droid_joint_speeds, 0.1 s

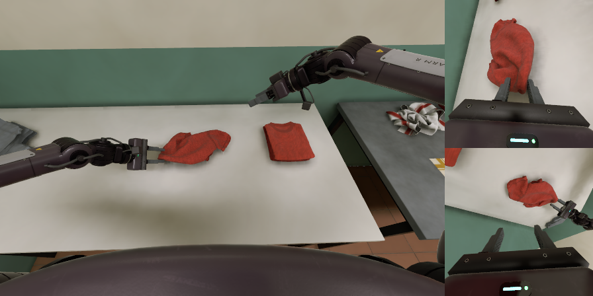R joints 107 47 -115 85 -32 36 -87, 619 -120 247, 20 71 -67, -84 48 26, 66. L joints 88 76 -122 105 -18 12 18, 499 249 63, 41 -58 -71, -87 1 -50, 35. Torso joints 737. Base. Head 0 54. Camera 129 1 638, 58 0 -82, 0 -100 0

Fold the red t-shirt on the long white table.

[-0.03, -0.23, 0.11, -0.15, -0.31, -0.07, 0.65, 0.44, 0.13, 0.28, 0.05, 0.15, -0.23, 0.07, -0.10, 0.65, 0.000, 0.000, 0.000, 0.00, 0.00, 0.00]
